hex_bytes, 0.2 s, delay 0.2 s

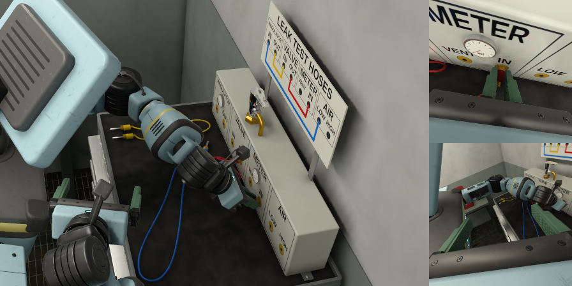R -129 729 663, 1 29 96, 100 5 -2, 110. L 183 1020 924, 68 70 21, 28 1 -96, 13. Camera 1072, 6 67 74, 100 -9 0

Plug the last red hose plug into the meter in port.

7FE7F17FC8008008000007F98037FE800800800B72
